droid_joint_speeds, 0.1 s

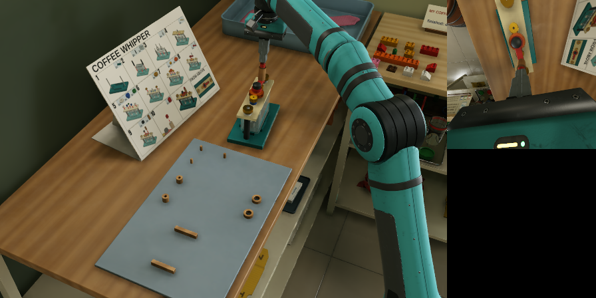R joints 62 27 59 2 96 41, 464 -744 209, 1 5 -100, 97 -22 0, 0. Camera 458 527 980, 7 -74 -67, -100 -10 1

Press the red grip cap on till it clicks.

[0.00, -0.01, 0.07, 0.00, -0.06, 0.00, 1.00]
